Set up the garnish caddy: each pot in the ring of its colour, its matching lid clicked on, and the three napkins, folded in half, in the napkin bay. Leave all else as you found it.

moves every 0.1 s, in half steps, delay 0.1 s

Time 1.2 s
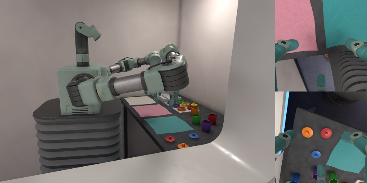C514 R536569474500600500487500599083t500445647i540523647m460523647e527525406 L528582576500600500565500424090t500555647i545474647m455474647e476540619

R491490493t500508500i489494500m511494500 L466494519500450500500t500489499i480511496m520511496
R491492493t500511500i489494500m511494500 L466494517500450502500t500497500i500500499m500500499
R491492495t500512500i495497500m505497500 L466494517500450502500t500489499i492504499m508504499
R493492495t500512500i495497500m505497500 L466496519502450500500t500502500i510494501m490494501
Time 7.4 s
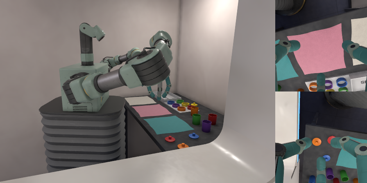C514 R523557458500600500508500600039t500472646i524514646m476514646e509517393 L501577614500600499447500585084t500550647i543475647m457475647e436541641

B511522441
B509518453
B506513468
L493496497 B503506485
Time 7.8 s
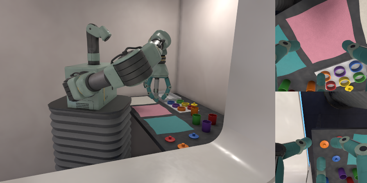C514 R521557452500600500524500597039t500472646i524514646m476514646e494517390 L524577610499600500462500592084t500550647i543475647m457475647e468541647

hold
hold
hold
hold
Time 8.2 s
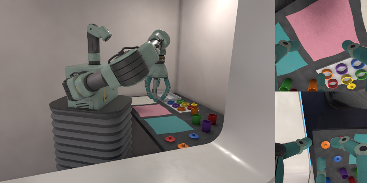C514 R520556451500600500525500597039t500472646i524514646m476514646e492517390 L526576609500600500463500593084t500550647i543475647m457475647e472541648

hold
B500501498
B501502490
B503505477
